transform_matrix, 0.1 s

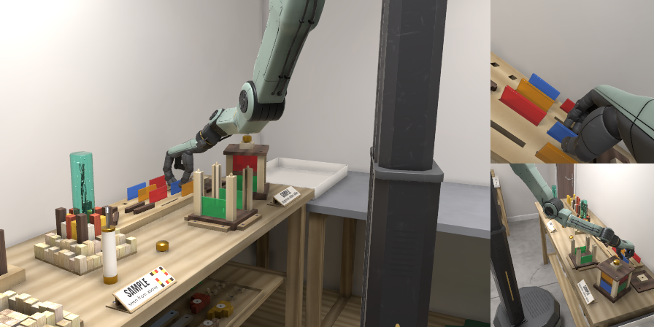R 535 -515 37, 17 -4 -99, 95 -26 17, 16, tips 20 39 149, 31 74 151, 8 74 149, -13 48 80. Base. Camera -4 1083 467, 19 -96 -21, -98 -19 1
matrix: 0.265 0.950 0.167 0.535 0.964 -0.261 -0.044 -0.515 0.001 0.172 -0.985 0.037; gripper: 0.016; thumb: 0.020 0.039 0.149; index: 0.031 0.074 0.151; middle: 0.008 0.074 0.149; ring: -0.013 0.048 0.080
base: 0.000 0.000 0.000

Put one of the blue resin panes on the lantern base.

matrix: 0.265 0.950 0.166 0.535 0.964 -0.261 -0.044 -0.514 0.001 0.172 -0.985 0.037; gripper: 0.011; thumb: 0.020 0.042 0.149; index: 0.031 0.069 0.150; middle: 0.008 0.071 0.149; ring: -0.013 0.048 0.079
